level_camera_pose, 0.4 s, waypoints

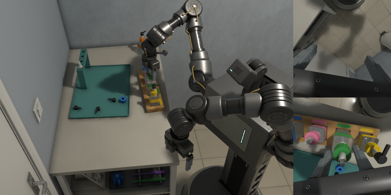R -15 1124 1304, 0 100 0, 53 0 -85, 49. L 85 998 670, 0 100 0, 58 0 -82, 110. Base. Camera 1289, -3 71 71, 100 4 0
R496781576500600500553500415049 L521750418500600500558500418110 B500500500

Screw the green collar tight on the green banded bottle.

R496781576500600500600500493049
